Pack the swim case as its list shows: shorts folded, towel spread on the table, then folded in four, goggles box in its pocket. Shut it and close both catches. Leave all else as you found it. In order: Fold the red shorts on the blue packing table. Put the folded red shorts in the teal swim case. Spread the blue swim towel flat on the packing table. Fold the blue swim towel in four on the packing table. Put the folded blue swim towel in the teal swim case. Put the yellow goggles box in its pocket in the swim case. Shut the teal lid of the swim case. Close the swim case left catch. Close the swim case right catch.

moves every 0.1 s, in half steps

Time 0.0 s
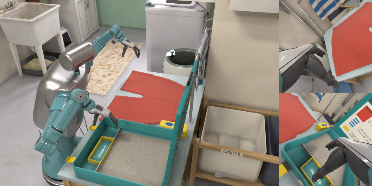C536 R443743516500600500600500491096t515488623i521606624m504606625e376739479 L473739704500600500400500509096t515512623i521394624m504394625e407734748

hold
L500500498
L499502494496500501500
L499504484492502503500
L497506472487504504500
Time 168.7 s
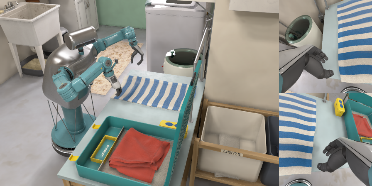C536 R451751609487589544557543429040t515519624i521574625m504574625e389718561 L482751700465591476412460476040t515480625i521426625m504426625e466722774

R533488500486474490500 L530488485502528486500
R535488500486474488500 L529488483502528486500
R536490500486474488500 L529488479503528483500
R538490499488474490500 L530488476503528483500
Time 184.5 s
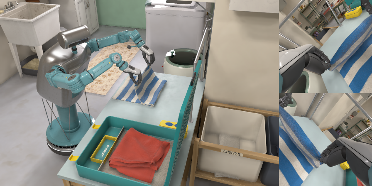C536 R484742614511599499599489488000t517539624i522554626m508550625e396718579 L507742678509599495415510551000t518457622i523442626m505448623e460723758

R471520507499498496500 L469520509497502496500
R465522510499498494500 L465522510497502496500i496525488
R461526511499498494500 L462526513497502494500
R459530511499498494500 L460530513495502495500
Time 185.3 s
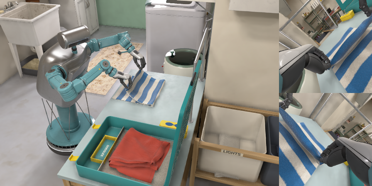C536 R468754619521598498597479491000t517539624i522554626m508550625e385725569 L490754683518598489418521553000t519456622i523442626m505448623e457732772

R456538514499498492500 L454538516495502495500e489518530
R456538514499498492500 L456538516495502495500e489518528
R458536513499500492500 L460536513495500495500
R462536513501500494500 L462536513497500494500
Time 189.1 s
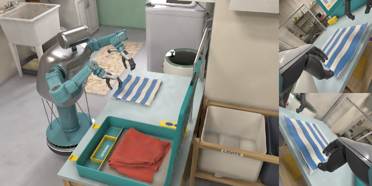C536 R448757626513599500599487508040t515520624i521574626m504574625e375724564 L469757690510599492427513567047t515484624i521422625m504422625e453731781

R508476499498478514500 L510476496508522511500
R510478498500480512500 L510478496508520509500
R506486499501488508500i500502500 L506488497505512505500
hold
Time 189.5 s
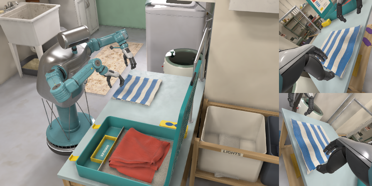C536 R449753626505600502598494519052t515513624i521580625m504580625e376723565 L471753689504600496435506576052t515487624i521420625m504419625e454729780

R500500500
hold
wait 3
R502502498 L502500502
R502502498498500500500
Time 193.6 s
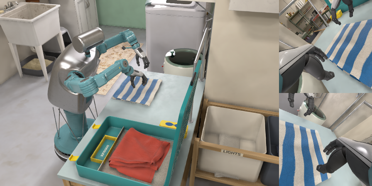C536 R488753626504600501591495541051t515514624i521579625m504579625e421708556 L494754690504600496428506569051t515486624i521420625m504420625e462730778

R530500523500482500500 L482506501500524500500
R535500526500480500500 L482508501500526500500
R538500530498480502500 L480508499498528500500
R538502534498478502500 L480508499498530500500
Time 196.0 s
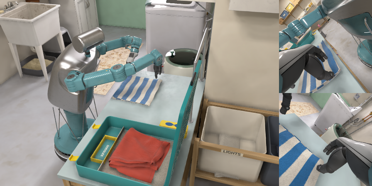C536 R522763672498600494532507594050t515514624i521579625m504579625e457724616 L471763690496599490533510594051t515486624i521420625m504420625e461743779

hold
hold
hold
R500498500 L498500500
hold
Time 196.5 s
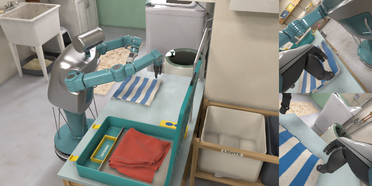C536 R522763672498600494532507594050t515514624i521579625m504579625e457724616 L471763690496599490532511594051t515486624i521420625m504420625e461743779

hold
R498500502
hold
R500500500
R500504498 L500504500
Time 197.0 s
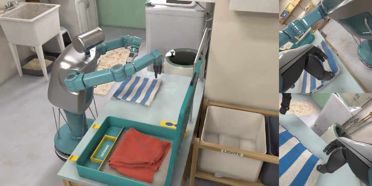C536 R522763672498600494532507594050t515514624i521579625m504579625e457724616 L471763690496599490532511594051t515486624i521420625m504420625e461743779

R500512498 L500510498
R499520496 L502520498
R499526494 L502526498
R499530494 L502530498
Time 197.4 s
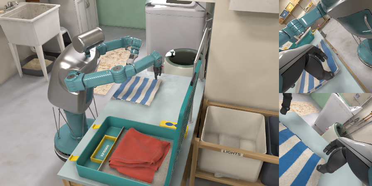C536 R521767671498600494532507594050t515514624i521579625m504579625e457726614 L471767690496599490532511594051t515486624i521420625m504420625e461745779

R499532494 L500530498e495506505
R499528496 L500528500
R499524496 L502522500
R497518496 L500516500
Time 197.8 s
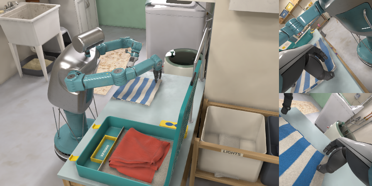C536 R521773670498600494532507594050t515514624i521579625m504579625e458729611 L471773690496599490532511594051t515486624i521420625m504420625e460747780

Re501496496 L500508500
hold
hold
hold
hold
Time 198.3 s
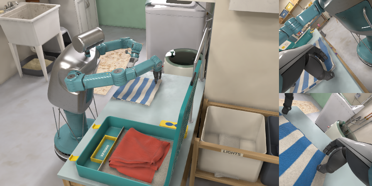C536 R521774670498600494532507594050t515514624i521579625m504579625e458728611 L471774690496599490532511594051t515486624i521421625m504420625e460747780

R500504500 L500502500
R500506500 L500506500
R500508500 L500508500
R500508500t500503500i500497500m500497500 L500506500t500497500i500502500m500503500
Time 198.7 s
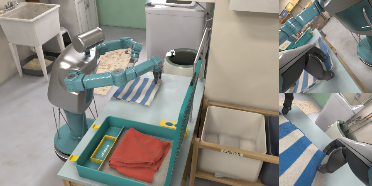C536 R521774670498600494532507594050t515514624i521579625m504579625e458729611 L471774690497599490532511594051t515486624i521421625m504420625e459747780

R500510498t501504500m500498500 L500506498t501496500m500501500
R499508496t502514498i500491499m500495499 L499506496t501488499i500507500m500504500
R499508494t503528494i499482497m500491498 L499506494t502476495i500514498m500507498
R499508494t504538489i499476494m500487497 L499506494t502473494i500517497m500509498
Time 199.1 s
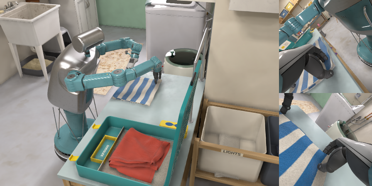C536 R521775669498600493532507594035t515522623i521571625m504574625e458729610 L471775689497599490532510594037t516476623i521426625m504424625e460747780

R499508496t503533489i499480494m500488497 L499504494t503469489i499523494m501513497
R499506496i500486496m500489498 L499504496t502477492i499519495m500512498
R499504494t501511497i500489497 L497504496i499515496m500510498
R501506494t501509498 L497506496i500514496m500508499
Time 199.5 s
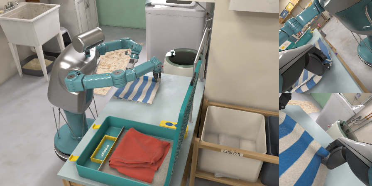C536 R520775668498600494532507594005t517542619i521561623m504562623e458729608 L471775688497599490532511594004t517456619i520439623m504436623e460748779

R501506494i500490497 L499506494t501488495m500507499
R499508492i499488497m500495499 L499506494m500507499
R499508492m500494499 L497508494502500500500t501488495m500507499
R499510492t501512496i499485496m500493499 L497508494t501485494i499515495m500507498
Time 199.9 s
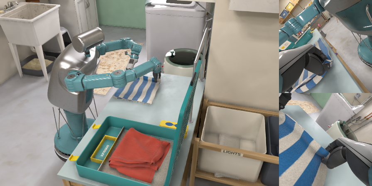C536 R520775668498600494532506594005t517542620i520561624m504562624e457729607 L470775687497599490532511594003t517457620i521440623m504439623e461748779

R501510492t502520491i500481493m500490497 L497506494t501480491i499518493m501508497
R500510490t502521490i500480492 L499506494t502479490i499518493m501508497
R500510490498500502500t502523489i499479491m501489496 L499508492t502478489i500519492m501509497
R498510490i498479491 L499508492t502478489i500520492
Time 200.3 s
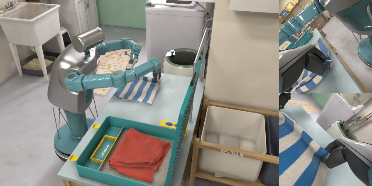C536 R520775667498600494532507594003t517542621i522560625m504560624e457729606 L470775686497599490532511594001t518457620i521441624m505441623e461748778

R499510492i498478491 L497508494
R500508490t502524488m500489495 L497508494t501477489m500508497
Lt501476488i496519492m500509497
Rt500526487m500489495 L497506496
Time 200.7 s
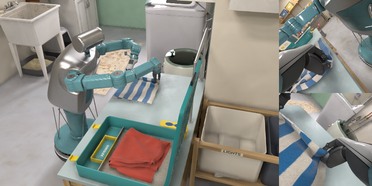C536 R519775665498600494532507594001t520541621i529557624m504558624e457729605 L470775685497599490532511594000t519457621i524442624m505442624e462748777

Ri490482492 Lt501475487i496520491
Li499521490m500509496
Ri492480491m500490496 L500508500t503474487
Ri500476490 Li504521491
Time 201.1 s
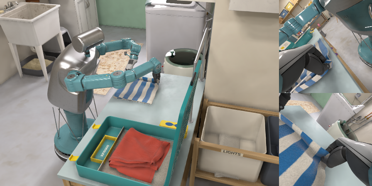C536 R519775665497600493532507594000t517543621i518560625m504556623e457729605 L469774685497599490532510594000t515457621i516442624m504444623e462748777

hold
Rm501491496
Rt503527486i502476489
Lt504474487
hold
R501506496 L502504498i504522491m501509496
R501498496m501491496 L502496498
R501488494500500498500i501475489 L499486496i504523490
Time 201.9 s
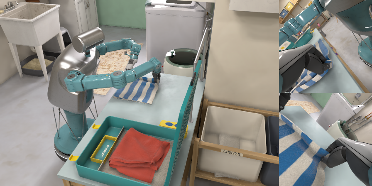C536 R519774665497600493532507594000t517542622i518559625m504555624e457729605 L470774685497599490532510594000t515457622i516442625m504444624e462747777

R501478492 L497478494502500502500t504473486m500510496
R498470490502500498500 L496472490
R496468490504500499500t501528486m500490495 L496470489504500499500t504473486
R496470489506500499500 L496470489506500497500i502524490m501511495
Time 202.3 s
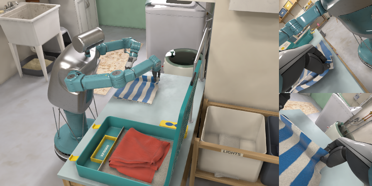C536 R519768663499600495532505595000t519542622i524558626m504555624e457727602 L469768683497600493532508594000t516457622i518442625m503444625e464745774

R496470487508500497500 L496470489508500497500
R496474489m501490495 L496474489506500499500t503472485i501524489
R498478488506502499500t500529485i496475488 L496480489504500499500i499524489
R499486492 L497486492502500500500
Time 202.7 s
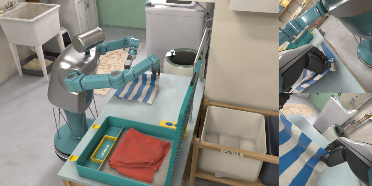C536 R518763661500600499533501594000t519543622i522559626m503555624e455725598 L468763681498600496532504595000t518458622i521443626m504446624e467741770

R499494496502500500500 L499494496502500500500
R500500500m502490495
Lt502471484
hold
hold
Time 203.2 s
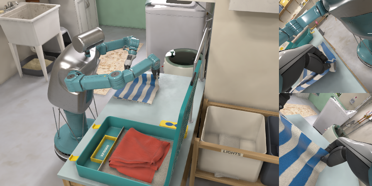C536 R518763661500600500533500595000t518543622i521559626m504555624e455725597 L468762680498600497532503595000t518458622i520443626m504446624e468740769

hold
hold
R502502500
hold
Lm501510495
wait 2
R497492492 L497492492502500500500
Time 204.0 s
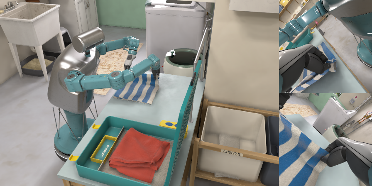C536 R518763661500600500533500595000t518543622i521559626m504555624e455725597 L468762680498600497532503595000t518458622i520443626m504446624e468740769

R493484485 L493484485
R492476477502500500500 L490480477504500497500
R490476475 L489478473504500497500
R489474471504500499500e489484469 L489478469506500497500
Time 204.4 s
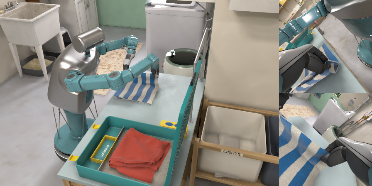C536 R516758656501600501533499595000t518543622i521559626m504555624e454723593 L466758675500600500532500595000t518458622i520443626m504446624e470737764

R489476469 L488478466506500497500
R488480464502500500500 L487482462506500497500e515468455
R485484462502500500500 L485486460506500497500t502470484
R483492458504500499500 L484492456508500497500
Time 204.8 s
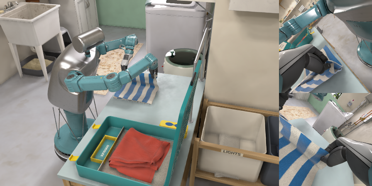C536 R513754649501600503533497594000t518543622i521559626m504555624e451721585 L464754668502600505532495594000t518458622i520443626m504446624e474731755

R484498454504500499500 L484498454508500497500
R483502450504500499500 L483502450508500497500
R483502450504500499500 L481502448508500497500i499525488
R483504448504500499500 L481502447508500499500
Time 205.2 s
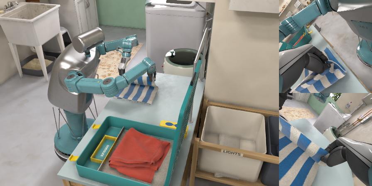C536 R510754638502600506533494594000t518543622i521559626m504555624e446723575 L460754657504599511532488594000t518457623i521443626m504446624e476727742

R483506446504500499500e470506454 L481504447508500497500
R483508448506500499500 L481506448508500497500
R483508450 L481508450508500497500
R484516452504500499500 L484516452508500497500e495486446
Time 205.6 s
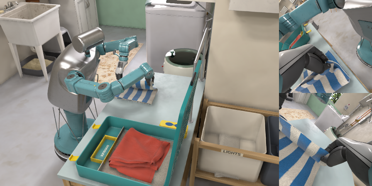C536 R506756627503600509533490594000t518543622i521559626m504555624e440726566 L456756646506598517532482593000t518458623i521443626m504446624e476723729

R484520454504500499500 L484520454506500497500e493490448
R487524458506500499500 L484524456506500497500e493498450
R487524460 L487526460506500497500e492498453
R488526464504500499500 L488526464506500499500
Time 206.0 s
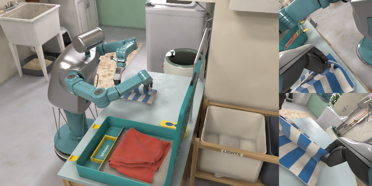C536 R503761619504599512533487594000t518543622i521560626m504555624e435730559 L453761638508597522532477592000t518458623i521443626m504446624e474722718

R488522468504500497500 L488524466506500499500
R491524471 L489524469e490492467
R493522473502500500500 L492522475504500497500e488478476
R492520477 L492518479e488480480
